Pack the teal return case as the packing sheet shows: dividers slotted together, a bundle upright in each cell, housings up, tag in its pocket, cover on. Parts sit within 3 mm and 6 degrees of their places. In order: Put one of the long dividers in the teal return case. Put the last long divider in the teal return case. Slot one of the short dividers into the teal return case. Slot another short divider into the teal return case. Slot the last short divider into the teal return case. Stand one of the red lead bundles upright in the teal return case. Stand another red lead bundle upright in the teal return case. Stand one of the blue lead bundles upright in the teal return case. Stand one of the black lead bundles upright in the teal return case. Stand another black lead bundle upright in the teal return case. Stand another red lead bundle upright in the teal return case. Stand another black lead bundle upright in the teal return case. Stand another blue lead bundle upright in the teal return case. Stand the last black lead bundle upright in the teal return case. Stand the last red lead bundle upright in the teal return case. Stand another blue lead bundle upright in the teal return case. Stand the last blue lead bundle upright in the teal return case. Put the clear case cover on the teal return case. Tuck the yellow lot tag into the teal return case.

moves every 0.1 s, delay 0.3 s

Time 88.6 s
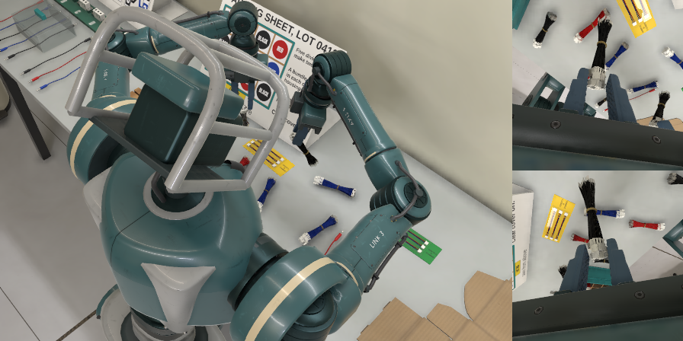C552 R522732449474596503492501400023e564700381 L493732474498597474600500492024e421698480

B484523484
B482526483
B480528481
B479530480
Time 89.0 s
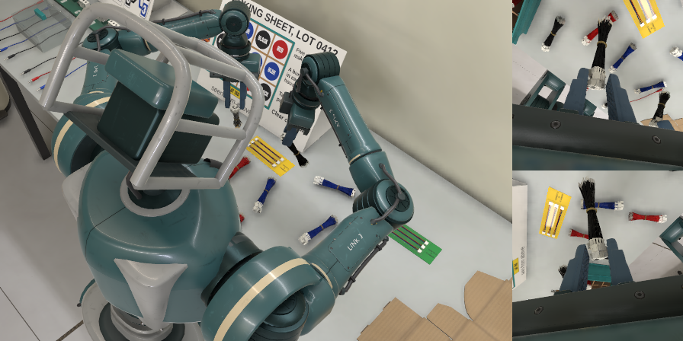C552 R516732449474597504488501401023e556700379 L488732475497597474599500488024e417698483

B477532478
B476533477
B475535476
B474536476
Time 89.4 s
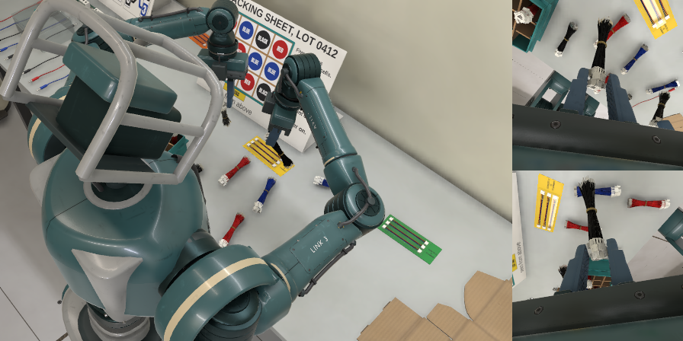C552 R508732449474597505484501401023e543700377 L481732476496597474599500484024e409698489

B473538475
B473539474
B473539474
B472539474
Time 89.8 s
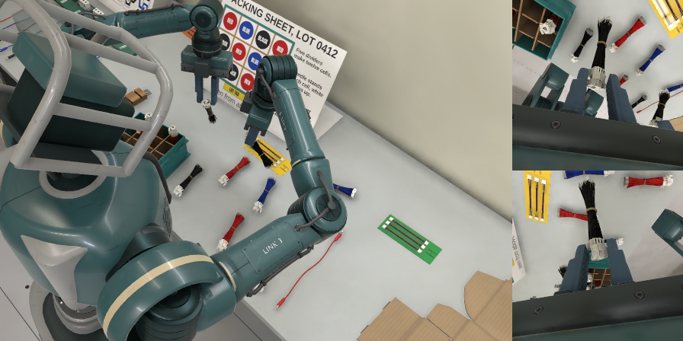C552 R495732449475596507476501403023e525700375 L470732479493597475597500476024e401698496

B472539474
B472539473
B473539473
B473539474
